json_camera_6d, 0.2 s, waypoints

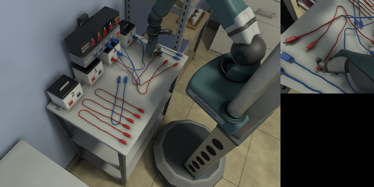R 96 -252 1189, 36 9 93, -56 81 14, 0, tips 58 54 111, 20 45 119, 5 40 64. Base. Camera 841, 5 -56 -82
{"arm": {"position": [0.096, -0.252, 1.189], "rotation": [0.742, 0.573, -0.347, -0.563, 0.814, 0.140], "gripper": 0.000, "thumb": [0.058, 0.054, 0.111], "index": [0.020, 0.045, 0.119], "middle": [0.005, 0.040, 0.064]}, "base": [0.000, 0.000, 0.000]}

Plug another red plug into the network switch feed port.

{"arm": {"position": [0.096, -0.252, 1.189], "rotation": [0.742, 0.573, -0.347, -0.563, 0.814, 0.140], "gripper": 0.000, "thumb": [0.042, 0.061, 0.112], "index": [0.020, 0.045, 0.119], "middle": [0.005, 0.040, 0.064]}, "base": [0.000, 0.000, 0.000]}
